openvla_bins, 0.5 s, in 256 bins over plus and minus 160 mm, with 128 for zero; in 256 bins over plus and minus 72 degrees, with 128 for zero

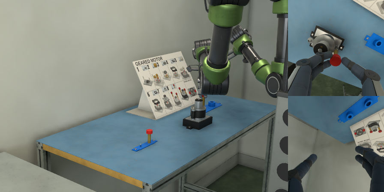R 455 -177 2074, -14 46 88, -97 12 -21, 89, tips 0 -54 145, 12 53 147, -12 53 147. L 278 -11 1927, -1 97 26, 31 -24 92, 21, tips 0 21 144, 12 -16 146, -12 -17 146. Base. Camera 646, 1 -96 -27

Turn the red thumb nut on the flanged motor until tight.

128 128 128 128 128 128 182 128 128 128 128 128 128 128 128 128 128 129 128 127 188 145 1 128 113 121 128 140 123 128 141 123 128 128 128
